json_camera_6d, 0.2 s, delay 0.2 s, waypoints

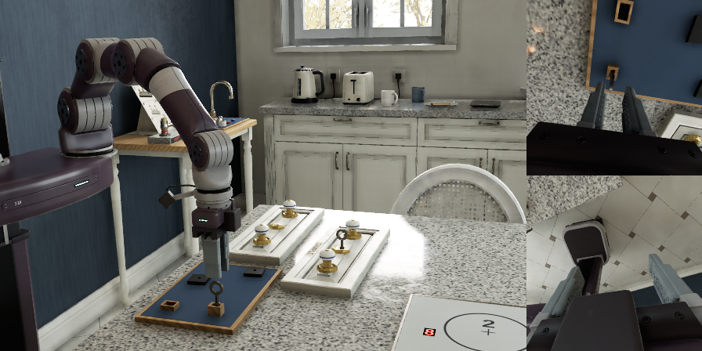R -475 47 994, 3 97 24, -50 22 -83, 94. L -85 171 1199, 3 97 24, 32 -24 92, 26. Base. Camera 551, -3 -97 -24
{"right": {"position": [-0.475, 0.047, 0.994], "rotation": [0.863, 0.094, -0.496, -0.504, 0.221, -0.835], "gripper": 0.094}, "left": {"position": [-0.085, 0.171, 1.199], "rotation": [-0.946, -0.049, 0.321, 0.323, -0.240, 0.915], "gripper": 0.026}, "base": [0.000, 0.000, 0.000]}

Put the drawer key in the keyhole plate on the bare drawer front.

{"right": {"position": [-0.475, 0.047, 0.994], "rotation": [0.863, 0.093, -0.497, -0.504, 0.220, -0.835], "gripper": 0.094}, "left": {"position": [-0.085, 0.175, 1.200], "rotation": [-0.948, -0.046, 0.314, 0.315, -0.240, 0.918], "gripper": 0.026}, "base": [0.001, 0.001, -0.001]}
